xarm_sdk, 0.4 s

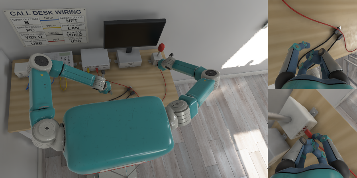R 530 -430 40, 49 -1 -87, -87 1 -49, 0, tips 0 13 106, 7 0 124, 0 -15 78, -7 0 124. L 355 -15 94, 22 -31 -93, 54 -75 38, 0, tips 0 -13 105, 17 0 123, 0 15 78, -16 0 123. Base. Camera -165 91 1196, 40 -22 -89, -21 -97 15
right.set_servo_cartesian([530.0, -430.4, 39.8, -150.4, -0.4, -90.6])
right.set_gripper_position(0)
right.move_thumb(0.0, 13.1, 105.6)
right.move_index(7.4, 0.0, 123.5)
right.move_middle(0.0, -15.5, 77.6)
right.move_ring(-7.4, 0.0, 123.7)
left.set_servo_cartesian([355.0, -14.7, 94.4, 157.8, 0.0, 35.4])
left.set_gripper_position(0)
left.move_thumb(0.0, -13.2, 105.1)
left.move_index(16.7, 0.0, 123.4)
left.move_middle(0.0, 15.4, 77.8)
left.move_ring(-16.4, 0.0, 123.1)
base.move(0.0, 0.0, 0.0)

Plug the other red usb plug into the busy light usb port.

right.set_servo_cartesian([545.0, -428.6, 44.8, -149.4, -0.2, -90.5])
right.move_thumb(0.0, 16.0, 102.2)
right.move_index(-6.5, -1.0, 116.1)
right.move_middle(0.0, -17.3, 79.2)
right.move_ring(5.4, -1.0, 116.9)
left.set_servo_cartesian([356.4, -14.7, 93.8, 157.9, 0.1, 35.4])
left.move_thumb(0.0, -15.7, 101.7)
left.move_index(16.6, 0.0, 123.5)
left.move_middle(0.0, 16.8, 78.7)
left.move_ring(-16.3, 0.0, 123.1)
base.move(0.2, 0.0, 0.0)
